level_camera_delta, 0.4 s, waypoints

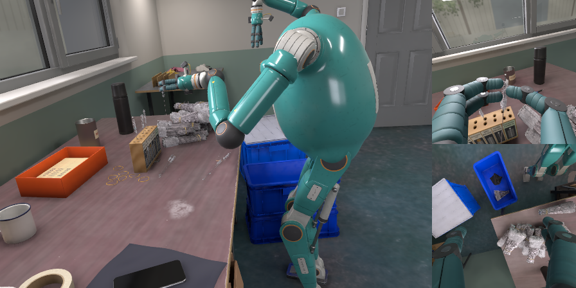R 209 132 1800, 0 100 0, -33 0 -95, 126, tips 0 -75 146, 12 74 147, -12 74 147. L -240 237 1343, -94 12 31, 33 23 92, 3, tips 0 12 129, 12 -9 131, -12 -9 131. Base. Camera 1273, -3 35 94, 100 8 0

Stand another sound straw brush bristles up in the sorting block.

R500500500 L476479510528478519497t500493496i500505498m500505498 B500500500
